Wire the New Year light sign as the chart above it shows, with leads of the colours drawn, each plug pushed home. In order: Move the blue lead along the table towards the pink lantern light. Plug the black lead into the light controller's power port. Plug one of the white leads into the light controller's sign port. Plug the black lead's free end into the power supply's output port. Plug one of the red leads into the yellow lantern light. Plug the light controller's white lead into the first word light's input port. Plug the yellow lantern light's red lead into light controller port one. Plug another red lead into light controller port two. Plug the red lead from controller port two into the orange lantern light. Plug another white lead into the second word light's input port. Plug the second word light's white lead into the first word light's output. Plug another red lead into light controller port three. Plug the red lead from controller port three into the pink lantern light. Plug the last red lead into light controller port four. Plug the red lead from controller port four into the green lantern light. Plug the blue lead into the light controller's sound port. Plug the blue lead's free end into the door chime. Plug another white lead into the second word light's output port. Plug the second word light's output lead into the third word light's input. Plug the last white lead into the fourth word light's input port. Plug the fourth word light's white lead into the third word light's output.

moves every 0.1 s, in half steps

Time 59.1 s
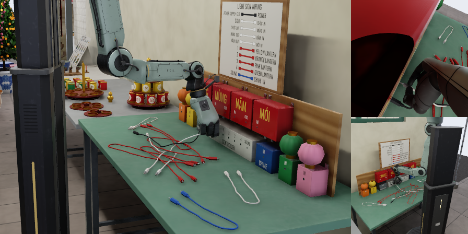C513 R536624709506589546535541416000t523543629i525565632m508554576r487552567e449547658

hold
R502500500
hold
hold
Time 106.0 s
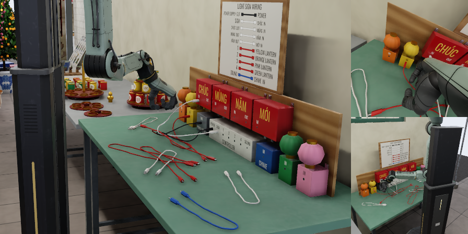C513 R485613757489597520596505527009t523537629i524576631m508552589r487548579e437548651

R460532514505438495500
R456534517506440497500
R452536517506444497500
R456534517506458499500
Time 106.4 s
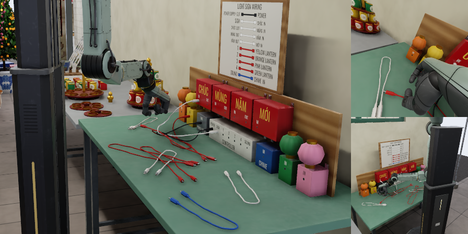C513 R475620760484597516574501567009t523537629i524576631m508552589r487548579e436548648

R464528513504474499500
R479516507502486500500
R492506501
hold
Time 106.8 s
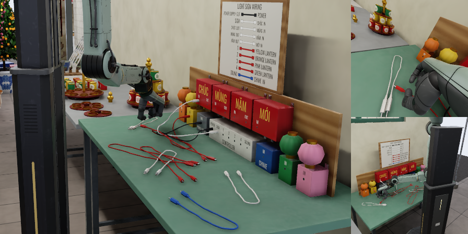C513 R470624762482597515565500576009t523537629i524576631m508552589r487548579e436548648

hold
hold
hold
hold
R491514507
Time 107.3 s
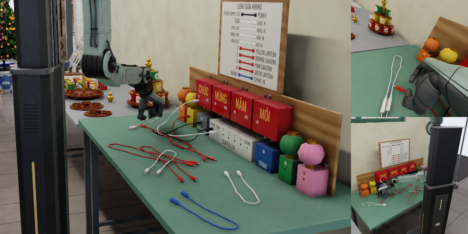C513 R470624762482597516565500576009t523537629i524576631m508552589r487548579e436548648

R484528514500498500500
R484536514
R490536512500498500500
R493530507
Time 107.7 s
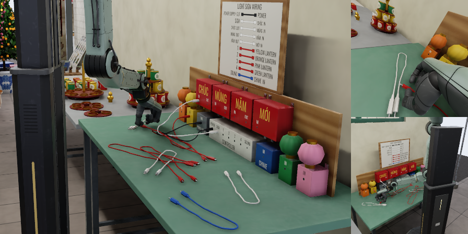C513 R467632765482597515564500577009t523537629i524576631m508552589r487548579e438548652

R496522503
R498512500
hold
hold
Rt500502500i500496500
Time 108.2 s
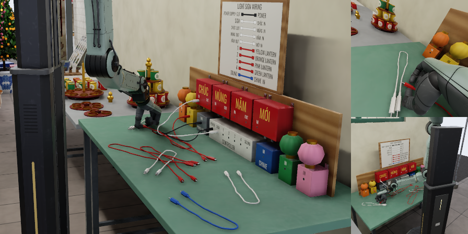C513 R466634765482597515564500577009t523537629i524576631m508552589r487548579e438548653

R502502500t500504500i501495500
Ri501494500
Ri500495500
Ri500495500
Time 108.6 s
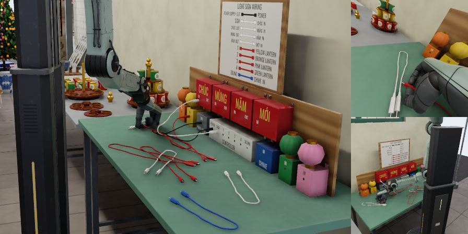C513 R467634765482597515564500577002t523540629i525571631m508552589r487548579e438548654

Rt499502500i500495500
Rt500503500i501495500
Rt500502499i501497498
Rt500503498m500500498r500500499
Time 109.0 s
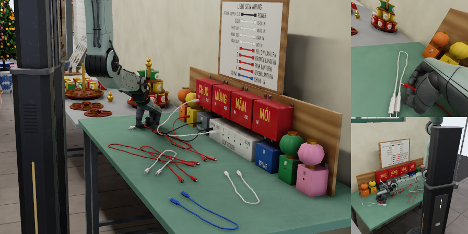C513 R467634765482597515564500577000t522541629i525566631m508552589r487548579e438548653

Rt500504498i500495497m500500497r500501498
Ri500496499
Rm500500498r500500498
hold
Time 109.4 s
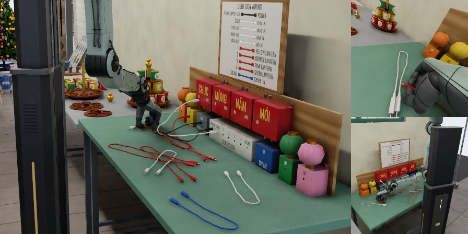C513 R467634765482597515564500577000t522542628i525566631m508553586r487549577e438548654

hold
R519490491
R540476480500502502500
R555462464498510502500t501505498i501496498
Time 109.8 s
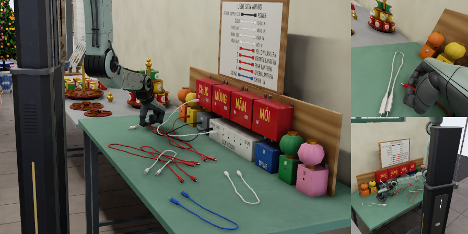C513 R472631762481597516565501576000t522542628i525565631m508553586r487548576e438548652

R563456444496520503500m500500499r500501499
R554460429495538505500t501506498i501495498m500500498r500501498
R543470419493552507500i501494497m500500497r500501498
R542480415491562509500t501507497
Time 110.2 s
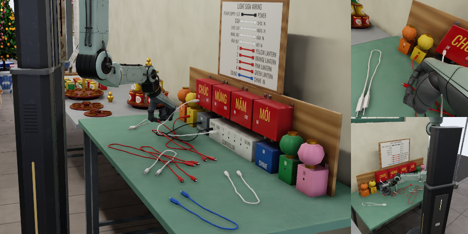C513 R484623746481597518585507552000t523542628i525565631m508553583r487550574e433548643

R546486416492566511500t501508497i501493496r500500499
R547490420494568511500i502492496
R545494421494570511500t501508496i502491495
R543494421496570513500t501509496
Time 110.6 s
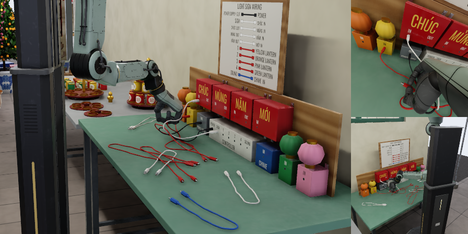C513 R494620729482595524598517503000t523543629i526565631m508553583r487549574e430548638

R539494420498568512500t501510495i501490494r500500499
R541496419500568512500
R545496421502568512500
R554496423504570514500t501512494i502488493m500500499
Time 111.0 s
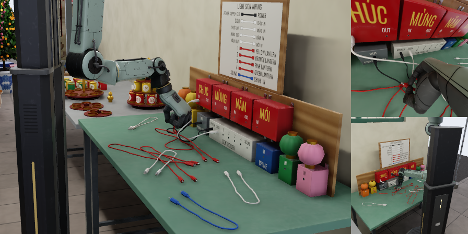C513 R503619712487593534585528456000t523543629i525565631m508553583r487549573e427547637

R565496432506570511500
R576498442505568509500
R588502451505568509500t502513494i503487492m500500498r500501499
R593510460507560507500t502514493i503486491
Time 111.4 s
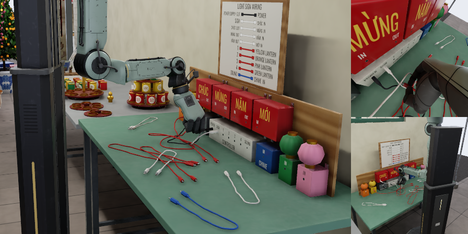C513 R521619700499590544550538422000t523543629i525565631m508553581r487550572e432548645

R593518470507550505500
R576522483502530502500t501515493i503485491r500500499
R554522494t502516492i503485490m500500499
R528514500498502498500
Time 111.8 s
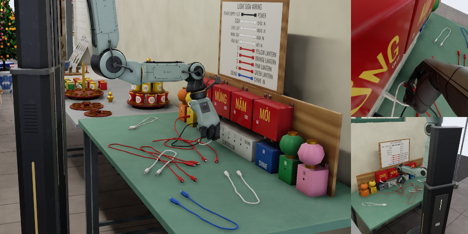C513 R536624697505589546535541416000t523543629i525565632m508553580r487550571e443548653

Rt502517491i503483489m500501499r500500499
Rm500501499r500500498
Rt502515492i503484490m500501498r500501497
Rt501511495i502488493m500501497
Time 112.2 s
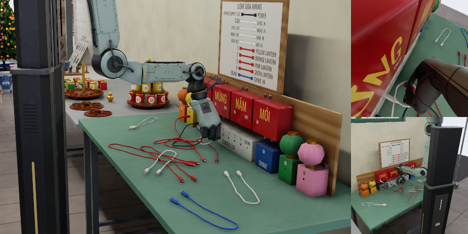C513 R536624697506589545535540415000t522543629i525565632m508554578r487551569e444548653

Rr500501498
hold
hold
hold
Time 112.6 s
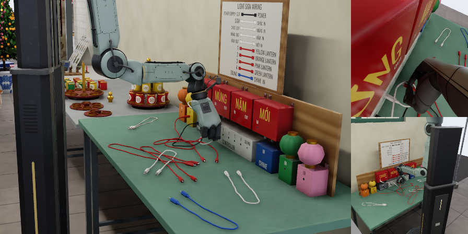C513 R536624697506589545535540415000t522543629i525565632m508554576r487552567e444548653

R510502503
R519502505
R519500507
R517500506
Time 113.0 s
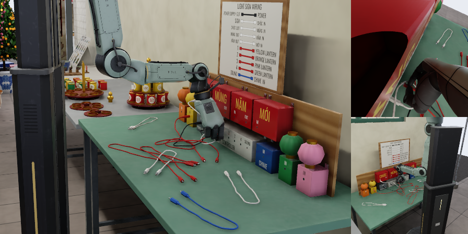C513 R540624698506589545535540415000t522543629i525565632m508554576r487552567e447548655

R513500504
R508500503
R508498503
R508498503
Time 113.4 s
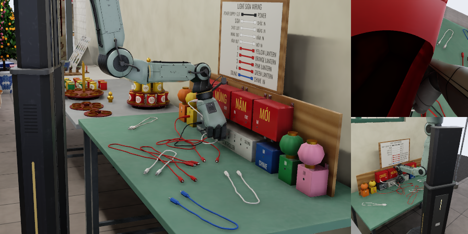C513 R541624699506589545535540415000t522543629i525565632m508554576r487552567e449547656

R511498504t502512494i503487492
R511498504t502514493i503485491
R513498506t503517491i504483489
R515496506t503519490i504482488
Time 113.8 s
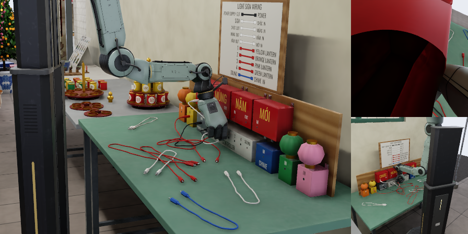C513 R542624699506589545535540415000t521543629i525565632m508554576r487552567e450547657

R515496506t504520489i505480486
R517496508t505522487i505478484
R518498510
R518500512
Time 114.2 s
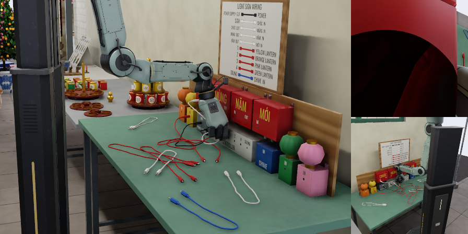C513 R543624699506589545534540415000t520544629i525565632m508554576r487552567e451547657

R518496510
R517490508
R517492508
R515496508
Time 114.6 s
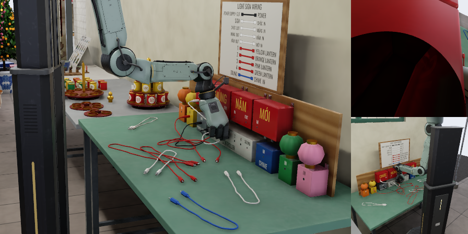C513 R543624700506589545534540415000t519544628i525565632m508554576r487552567e452547657

R515496508
hold
hold
R509496505
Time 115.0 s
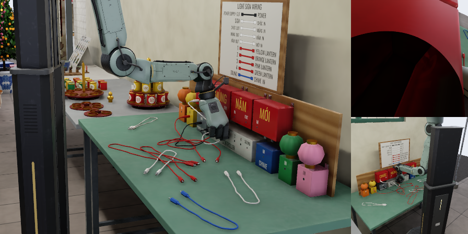C513 R543624700506589545534540415000t519544628i525565632m508554576r487552567e452547658

R502498502
R496500499
R492502497
R492500497t505521488i505479485
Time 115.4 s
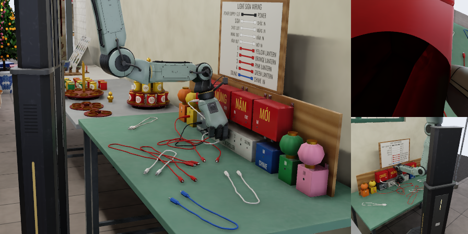C513 R543624699507589545535540415000t521544629i525565632m508554576r487552567e450547657

R493500497t504517491i504482488m500500499
Rt503519489i504481486
Rt504521488i505479485
R493502497t504522487i505478484
R487502494
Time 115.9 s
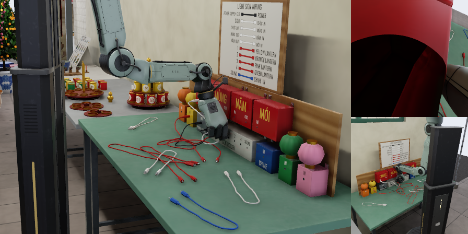C513 R543624699506589545535540415000t521544629i525565632m508554575r487552567e450547657

R476502489
R470500488
R472500490t504521488i505479485
R483502492t503517491i503483488r500501499
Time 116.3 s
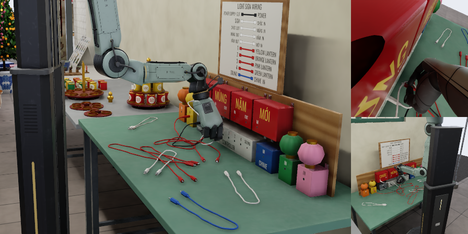C513 R537624697506589545535540415000t521544629i525565632m508554575r487552567e445548654

Rt503513494i503487492m500500499r499501498
Rt502511495i502488493r500501499
hold
Rm500500501r500500501
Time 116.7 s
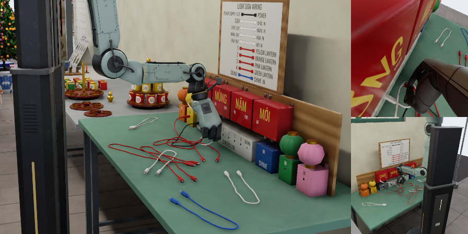C513 R537624697506589545535540415000t521543629i525565632m508554574r486553566e445548654

hold
hold
hold
hold
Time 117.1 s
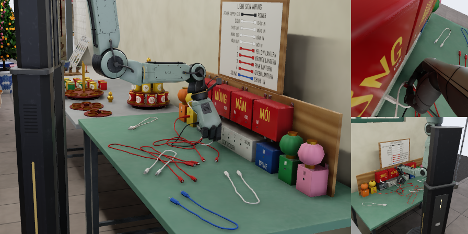C513 R537624697506589545535540415000t521543629i525565632m508554575r486553567e445548654

hold
hold
hold
hold
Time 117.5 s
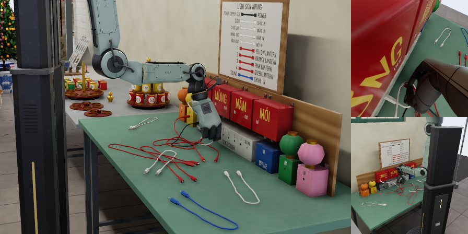C513 R537624697506589545535540415000t521543629i525565632m508554575r486553567e445548654

R486498500501498504500
R470496502499496506500
R464496503496494511500
R466496503492492517500
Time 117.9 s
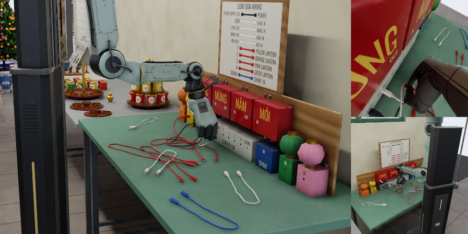C513 R531624697501590544535541416000t521543629i525565632m508554575r486553567e443548653

R468496503491490522500t503514493i503486491r500499500
R468496503491490522500t503516492i503484489
R468496503493490521500t504518491i504482488
R468496501493490519500t504520489i504480486
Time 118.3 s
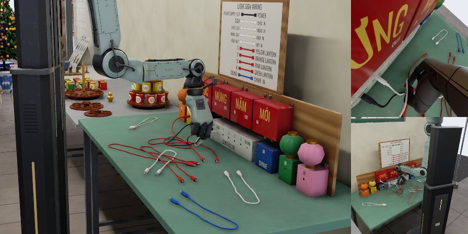C513 R523623697484591537535541416000t521544629i525565632m508554575r486552567e445548654

R472496500494492515500t503519489
R478498501496496511500t503517491i503482488
R488498502t503513493i503486491m500500499r500501499
Rt502511494i502488492r500501500
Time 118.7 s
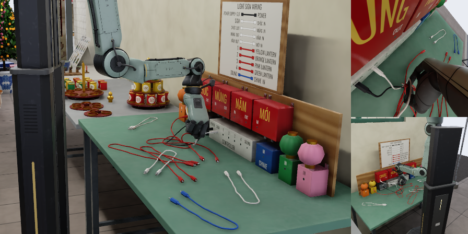C513 R518622697476591533535540415000t521544629i525565632m508554575r486552567e446548655

R500500500500498502500
Rm500500501r500500501
hold
hold
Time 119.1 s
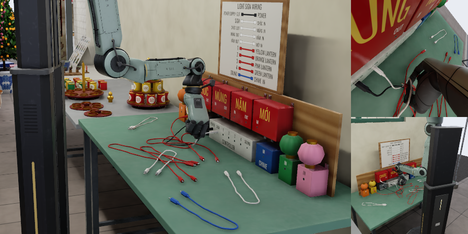C513 R518622697474591533535541416000t522544629i526565632m508554575r486552567e446548655

R492500497503504493500
R481502493504506487500
R464502487504506487500t502513494i502487492
R453500483505504491500t502512494
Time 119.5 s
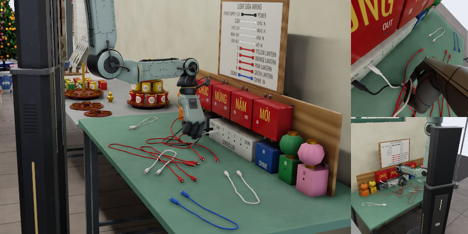C513 R514623696482591536535540415000t521543629i525565632m508554575r486552567e439548651

R450494477503502495500t503513494r500499500
R458484476t503512494i503488492
R478470477t503513494i503487492
R497458478500500500500t503515492i502485490
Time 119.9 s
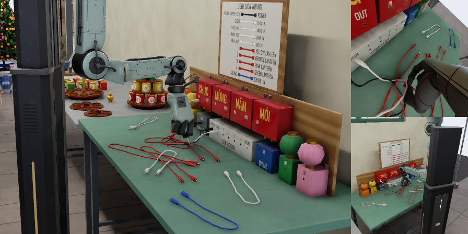C513 R506619691485591538535541416000t522544629i528565632m508554576r486552567e430548644

R507454481501504496500t503517491i500483489
R510458486503504492500t504519489i503481487
R509470491504504489500t504521488i505479485
R505482495504506489500t504520488
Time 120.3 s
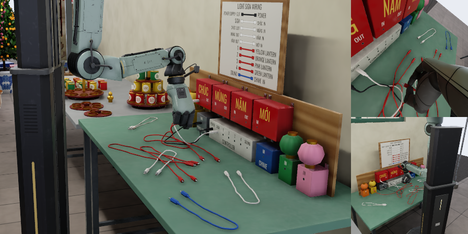C513 R508610688491591540535541416000t521544629i525565632m508554576r486552567e426548642

R502492498t504518490i504481487
Rt503514493i503485491m500500499r500501499
R502500500t503511494i503488492
hold
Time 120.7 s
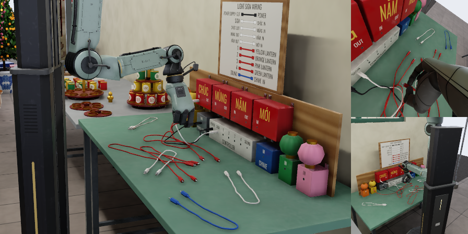C513 R508609687494591541534541415000t522544629i528565632m508554575r486552567e425548641

hold
hold
hold
Rt503513493m500500501r500499501
hold
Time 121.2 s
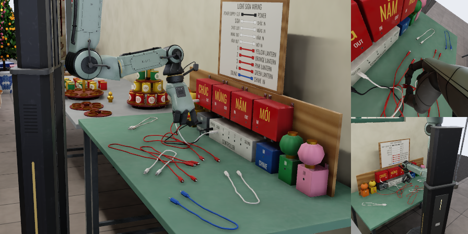C513 R508609687494591541534541415000t521543630i533562631m508554575r486552566e425548641

R507506493498502498500
R517516479495506497500
R528524470491510493500t504513493i494490494
R534528467484518488500
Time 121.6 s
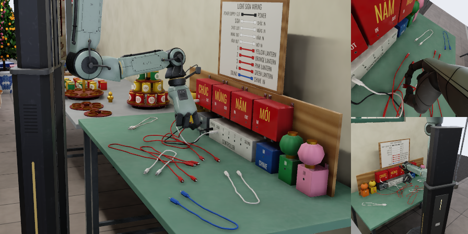C513 R512612683498592538532537413000t521543630i533562631m508554576r486552567e426548642

R534528471478522485500t505516491i494488492
R535528475476524485500t506518490i495486491
R538530480476524485500t506520488i497484489
R539530488474524486500t506522487i501481487
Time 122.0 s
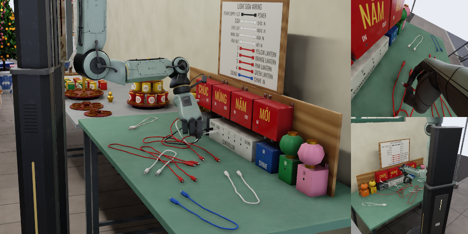C513 R521619677513597521519518403000t522543630i526565632m508554576r486552567e432548646

R544530496476522487500t506524485i504480486
R549534501478518491500
R549538505483514494500
R546540507490508497500
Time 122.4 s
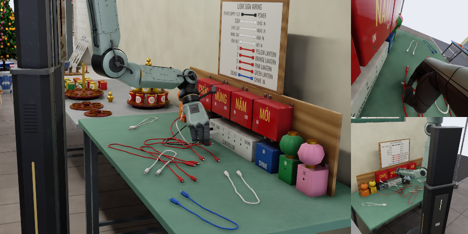C513 R531627676522598503505502400000t522543630i525565632m508554576r486552567e446548656

R537538507
R525530504
R517522504t503523486i505478484
R513514504
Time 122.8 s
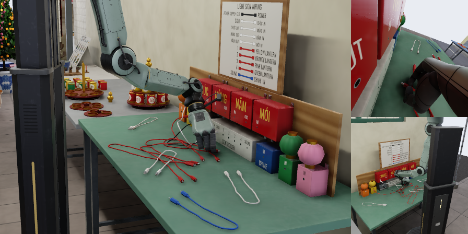C513 R537633677525597502505501400000t522543629i525565632m508554576r486552567e453547660

R504502501500500500500
hold
hold
hold
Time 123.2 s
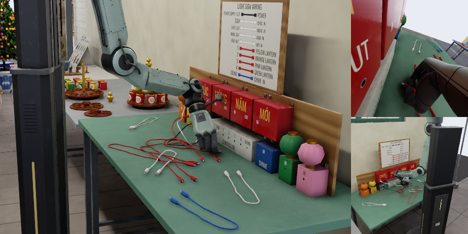C513 R538633677526597503506501400000t522544629i525565632m508554576r486552567e452547660

hold
Rt504522487i505479484
Rt502511494i502489493
Rt500499500i500499500
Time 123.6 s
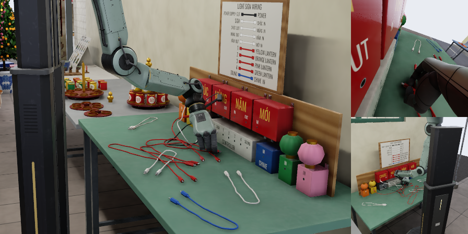C513 R537633677526597503506501400000t521543629i525565632m508554576r486552567e452547660

Ri500501500
Rt500499500
Ri500501500
Rt500498500i500502500
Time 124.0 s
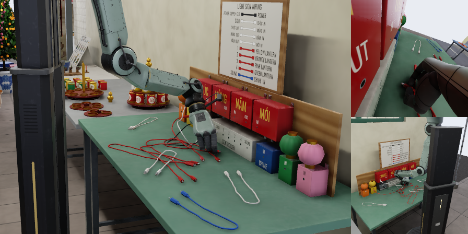C513 R537633677525597503506501400000t521542629i525566633m508554576r486552567e452547660

Rt500495500i499506500m500500501r500499501
R500502500t501491500i499512498m500499506r500498506
Rt501489501m500498509
Rt501496500i500505499m500498509r500499507
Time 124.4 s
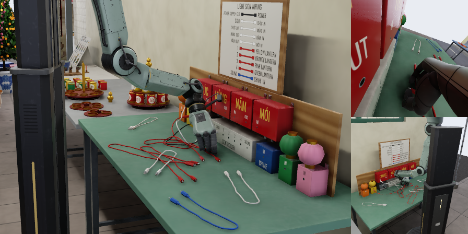C513 R537634677526597503506501400012t522533629i524577631m508553581r486550572e452547660

Rt500502499m500500507r500499506
Rt500505499i500499500m500500505r500499506
hold
hold
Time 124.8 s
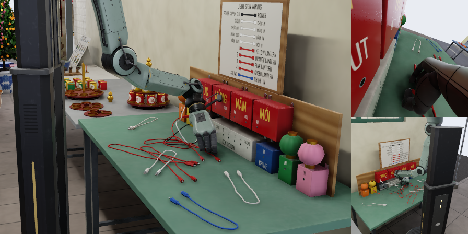C513 R537634677525597502505501400010t522536629i524577631m508552589r486548579e452547660

hold
R490470499
R482444499
R480450499
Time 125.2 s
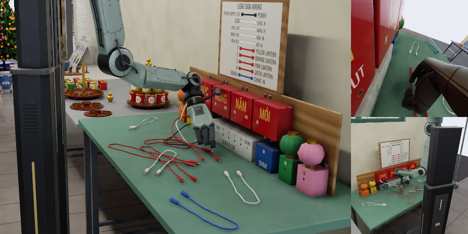C513 R535626677525597502505501400009t522536629i524577631m508552589r486548580e449547658

R482468499
R490484499
hold
hold
